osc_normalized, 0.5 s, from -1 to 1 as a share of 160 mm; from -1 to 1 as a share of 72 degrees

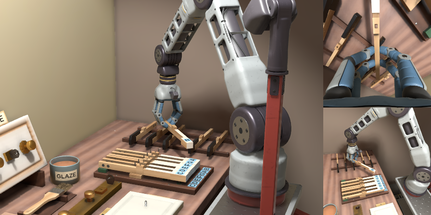R 708 -353 105, 0 0 -100, 74 68 0, 5, tips 19 -10 146, 18 11 146, -18 11 146, -18 -10 146. Camera 11 1376 708, 37 -89 -28, -92 -39 1

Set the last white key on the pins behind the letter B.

[0.099, 0.404, -0.001, 0.006, -0.002, 0.285, 1.00, 0.000, 0.000, 0.000, 0.000, 0.000, 0.000, 0.000, 0.000, 0.000, 0.000, 0.000, 0.000]
